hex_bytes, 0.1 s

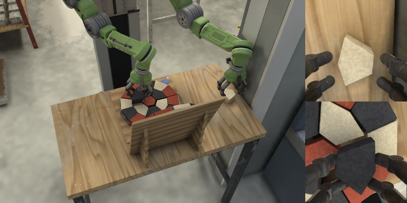R -69 1074 941, -14 99 3, -99 -14 3, 44, tips 20 -30 146, 18 30 146, -18 22 145, -18 -21 145. L 364 1106 982, 0 100 0, 98 0 22, 61, tips 18 38 146, 18 -39 147, -18 -37 146, -18 37 146. Base. Camera 1161, 0 77 64, 100 0 0

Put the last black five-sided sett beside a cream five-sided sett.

7FD7FD80B7DF7FE7E1C608008008008008008008008008008008008008007FE83B80080080084F800800800800800800800800800800800800800800800
